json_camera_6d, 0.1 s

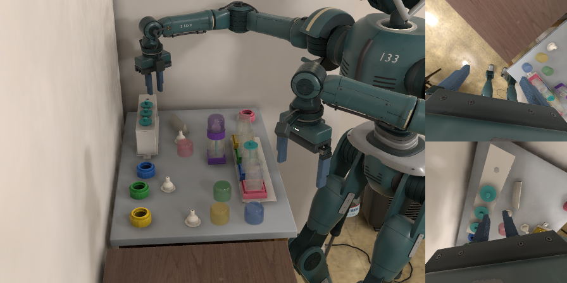R -189 -171 1843, 1 86 50, 78 -32 53, 28. L 191 59 1217, 0 86 51, -59 -41 70, 110. Base. Camera 962, 0 -86 -51
{"right": {"position": [-0.189, -0.171, 1.843], "rotation": [-0.625, -0.387, 0.678, 0.781, -0.323, 0.535], "gripper": 0.028}, "left": {"position": [0.191, 0.059, 1.217], "rotation": [-0.808, 0.301, -0.507, -0.590, -0.410, 0.696], "gripper": 0.110}, "base": [0.000, 0.000, 0.000]}

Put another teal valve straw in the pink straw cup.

{"right": {"position": [-0.217, -0.168, 1.871], "rotation": [-0.625, -0.395, 0.673, 0.781, -0.324, 0.534], "gripper": 0.028}, "left": {"position": [0.191, 0.059, 1.217], "rotation": [-0.808, 0.302, -0.507, -0.590, -0.409, 0.696], "gripper": 0.110}, "base": [0.000, 0.000, 0.000]}
